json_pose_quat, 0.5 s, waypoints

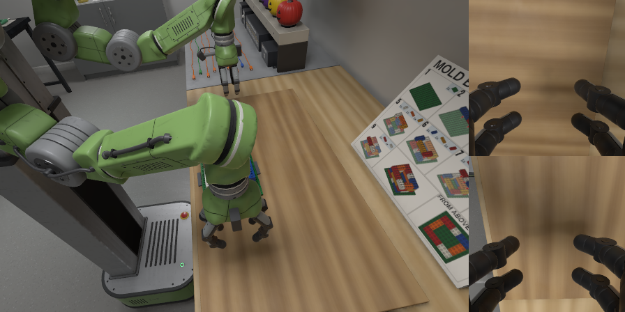R 428 -341 922, 0 0 -100, 100 6 0, 50, tips 18 -33 146, 18 33 146, -18 33 146, -18 -33 146. L 462 198 922, 0 0 -100, -6 100 0, 49, tips 19 33 146, 18 -33 147, -18 -33 147, -18 33 146. Base. Camera 439 -561 1356, 1 70 -72, 99 -10 -9
{"right": {"position": [0.428, -0.341, 0.922], "rotation": [0.000, 0.687, 0.727, 0.001], "gripper": 0.050, "thumb": [0.018, -0.033, 0.146], "index": [0.018, 0.033, 0.146], "middle": [-0.018, 0.033, 0.146], "ring": [-0.018, -0.033, 0.146]}, "left": {"position": [0.462, 0.198, 0.922], "rotation": [0.000, -0.030, 1.000, 0.001], "gripper": 0.049, "thumb": [0.019, 0.033, 0.146], "index": [0.018, -0.033, 0.147], "middle": [-0.018, -0.033, 0.147], "ring": [-0.018, 0.033, 0.146]}, "base": [0.000, 0.000, 0.000]}

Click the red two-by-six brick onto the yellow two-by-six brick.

{"done": true}
